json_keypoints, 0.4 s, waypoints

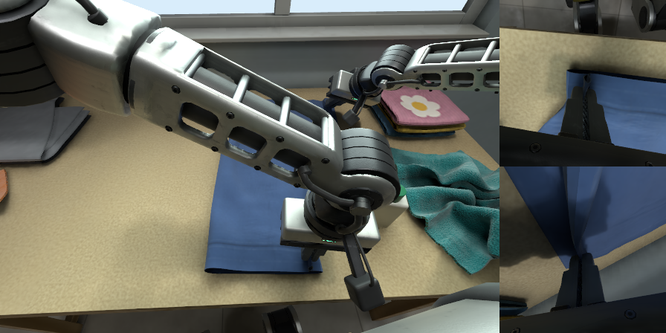R 580 -365 33, 64 5 -77, 27 92 28, 2. L 219 -145 28, 0 0 -100, 35 94 0, 3. Base. Head -14 50. Camera 115 -19 399, 62 -16 -77, -24 -97 0
{"right": {"points": [503.8, -370.7, 125.1, 577.3, -374.9, 29.6, 583.2, -354.6, 35.8]}, "left": {"points": [218.8, -144.8, 147.7, 222.5, -134.1, 27.7, 214.5, -155.7, 27.7]}, "base": [0.0, 0.0, 0.000], "head": [-0.245, 0.871]}

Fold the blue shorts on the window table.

{"right": {"points": [502.9, -375.0, 126.1, 573.6, -387.9, 27.7, 584.7, -349.0, 39.5]}, "left": {"points": [218.5, -145.4, 147.8, 225.0, -127.8, 27.5, 210.4, -167.3, 28.3]}}
